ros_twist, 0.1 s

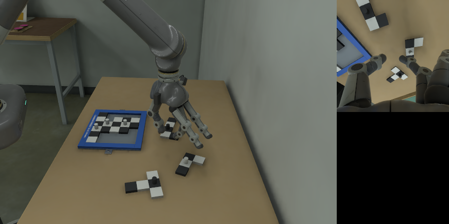R 592 -133 98, 3 -3 -100, 59 -80 4, 34, tips 0 -30 176, 30 123 159, 0 27 178, -30 124 157. Base. Camera 343 -804 588, 29 81 -51, 94 -33 3

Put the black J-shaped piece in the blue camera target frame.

twist: {linear: {x: 0.081, y: -0.163, z: -0.037}, angular: {x: 0.01, y: 0.03, z: -0.31}}
gripper: {position: 0.034}
thumb: {thumb_x: 0.000, thumb_y: 0.000, thumb_z: 0.000}
index: {index_x: 0.000, index_y: 0.000, index_z: 0.000}
middle: {middle_x: 0.000, middle_y: 0.000, middle_z: 0.000}
ring: {ring_x: 0.000, ring_y: 0.000, ring_z: 0.000}
cmd_vel: {linear: {x: 0.000, y: 0.000}, angular: {z: 0.00}}
